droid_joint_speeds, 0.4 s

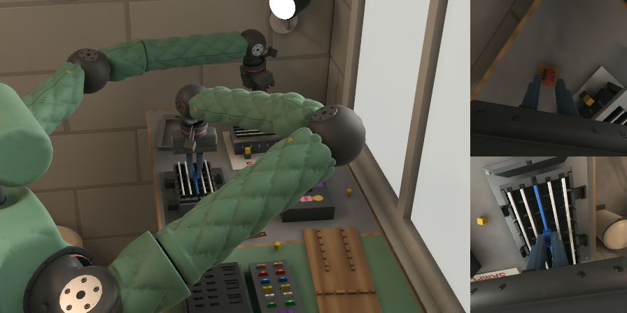R joints 114 19 -109 107 -72 73 32, 668 93 79, 0 0 -100, -77 64 0, 11. L joints 99 21 -108 46 104 -74 10, 1110 234 60, 20 -5 -98, -23 -97 0, 24. Torso joints 458. Base. Camera -450 -1016 1127, 64 55 -54, 66 -75 1

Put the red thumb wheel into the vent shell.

[0.00, 0.00, 0.00, 0.00, 0.00, 0.00, 0.00, 1.00, -0.04, 0.00, 0.01, 0.00, -0.03, 0.03, 0.01, 0.78, 0.000, 0.000, 0.000, 0.000]
